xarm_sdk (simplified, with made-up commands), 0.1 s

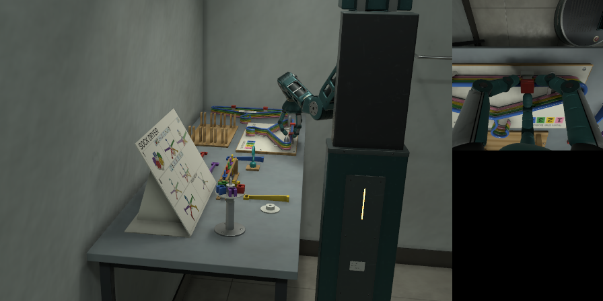R 534 221 899, 1 3 -100, -85 53 1, 33, tips 0 -26 152, 22 12 152, -21 12 152. Base. Camera -1723 239 1528, 95 11 -30, 12 -99 1
arm.set_servo_cartesian([534.0, 220.6, 899.4, 179.3, 1.7, -121.9])
arm.set_gripper_position(192)
arm.move_thumb(0.0, -25.7, 152.1)
arm.move_index(21.6, 12.5, 152.0)
arm.move_middle(-21.0, 12.1, 151.7)
base.move(0.0, 0.0, 0.0)

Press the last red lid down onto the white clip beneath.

arm.set_servo_cartesian([534.1, 220.6, 899.4, 179.3, 1.7, -121.9])
arm.set_gripper_position(228)
arm.move_thumb(0.0, -28.1, 152.1)
arm.move_index(24.4, 14.2, 152.1)
arm.move_middle(-23.7, 13.8, 151.7)
